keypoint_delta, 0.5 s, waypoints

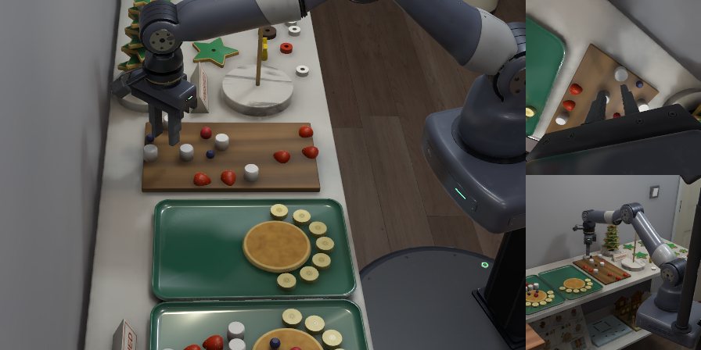R -121 1012 1204, 1 100 0, -81 1 58, 29. Base. Camera 1081, 4 68 74, 100 -5 0

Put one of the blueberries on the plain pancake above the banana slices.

R467515546497499498501499503
